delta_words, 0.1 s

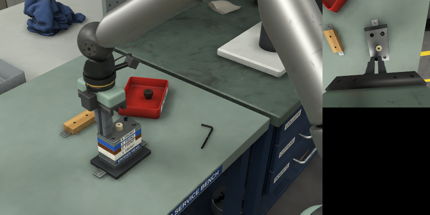R -130 632 813, 0 100 0, 72 0 -70, 9. Camera 741, 0 58 82, 100 0 0

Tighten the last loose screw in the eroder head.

R left 1 cw 29 close 9
